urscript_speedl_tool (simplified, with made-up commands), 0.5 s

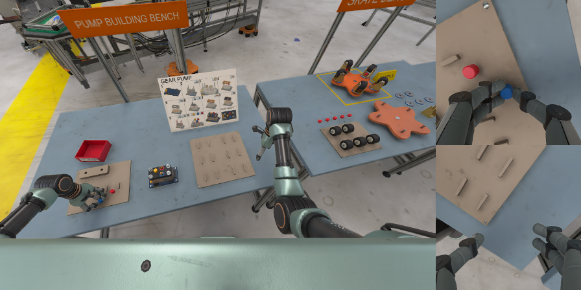R 214 655 399, 0 100 0, 58 0 81, 69, tips 0 -44 146, 12 43 147, -12 43 146. L -542 759 199, 1 100 4, -23 4 -97, 8, tips 0 13 145, 12 -12 147, -12 -12 147. Base. Head 0 56. Camera 777, 0 83 55, 100 0 0

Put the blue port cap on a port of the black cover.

right: speedl(in_tool([0.000, 0.000, 0.000, 0.00, 0.00, 0.00]), a=5)
right: rq_move(115)
right: set_thumb([0.000, 0.000, 0.000])
right: set_index([0.000, 0.000, 0.000])
right: set_middle([0.000, 0.000, 0.000])
left: speedl(in_tool([0.002, -0.002, -0.024, 0.00, 0.00, 0.00]), a=5)
left: rq_move(255)
left: set_thumb([0.000, 0.000, 0.000])
left: set_index([0.000, 0.001, -0.002])
left: set_middle([0.000, 0.000, 0.000])
set_base([0.000, 0.000, 0.000])
set_head([0.00, 0.00])
